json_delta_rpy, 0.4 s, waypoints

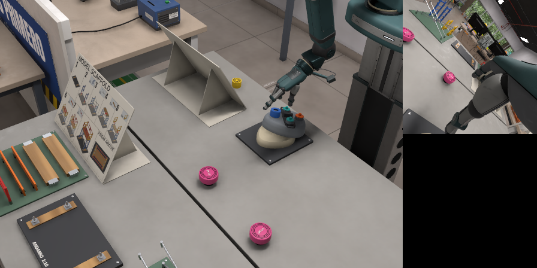R 462 -35 236, 28 -11 -96, 96 -1 28, 72, tips 15 -12 123, 15 106 123, 6 44 74. Base. Camera 1435 915 1269, -43 -62 -66, -82 57 0

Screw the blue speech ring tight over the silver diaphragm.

{"arm": {"position": {"x": -100.6, "y": -55.9, "z": -85.8}, "rotation": {"roll": 13.0, "pitch": -2.3, "yaw": -23.6}, "thumb": {"thumb_x": 0.1, "thumb_y": -0.9, "thumb_z": -0.3}, "index": {"index_x": 0.4, "index_y": 0.7, "index_z": 0.2}, "middle": {"middle_x": 0.0, "middle_y": 0.0, "middle_z": 0.1}}}
